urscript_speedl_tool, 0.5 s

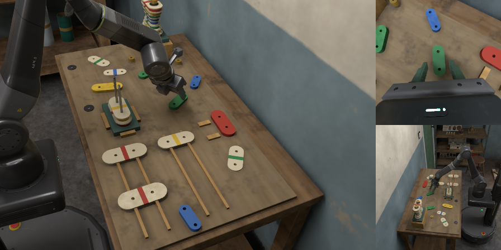R -14 756 1010, 27 86 44, 86 0 -52, 55. Camera 823, 3 67 74, 100 -4 0

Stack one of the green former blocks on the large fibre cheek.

speedl(in_tool([-0.016, 0.002, 0.020, 0.00, 0.00, 0.00]), a=5)
rq_move(128)
